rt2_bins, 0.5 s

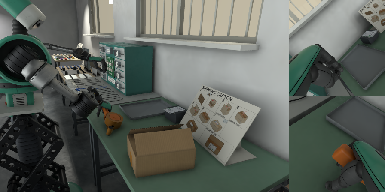R 429 138 20, -7 27 -96, 99 11 -5, 14, tips 15 4 125, 19 34 75, 5 33 75, -8 26 74, -18 28 80. L 485 273 299, 38 -18 -91, -82 38 -42, 0, tips 12 -43 121, 22 -49 125, 4 -51 126, -13 -51 122, -28 -53 110. Base. Camera 77 -1099 574, 45 83 -31, 88 -47 1

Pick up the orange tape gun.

0 128 128 128 128 128 128 255 132 165 120 128 128 128 128 128 128 127 128 126 127 128 122 128 128 128 128 128 128 254 128 128 128 128 128 128 128 128 128 128 128 128 128 128 128 128 128 128
